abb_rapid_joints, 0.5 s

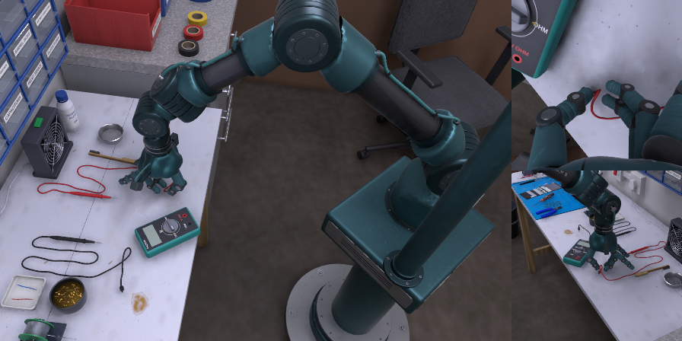R joints -46 49 88 -1 45 20, 454 459 776, -4 -2 -100, 89 45 -4, 13, tips 0 -14 144, 35 103 129, 12 19 147, -12 14 146, -35 103 129. Camera -127 763 1654, 43 -46 -77, -64 -76 9
MoveAbsJ [-46.1,48.5,88.3,-1.2,45.3,20.4], vmax, fine, tool0;
g_MoveTo 13.1;
Set_thumb [0.0,-14.3,144.3];
Set_index [34.5,102.7,129.2];
Set_middle [11.5,19.5,146.7];
Set_ring [-11.5,14.4,146.4];
Set_little [-34.5,102.6,129.2];

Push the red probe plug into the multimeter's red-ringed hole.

MoveAbsJ [-45.9,48.3,89.5,-2.4,42.4,18.4], vmax, fine, tool0;
g_MoveTo 21.1;
Set_thumb [0.0,-21.0,144.3];
Set_index [34.5,102.5,129.4];
Set_middle [11.5,18.0,146.6];
Set_ring [-11.5,18.6,146.4];
Set_little [-34.5,102.3,128.6];
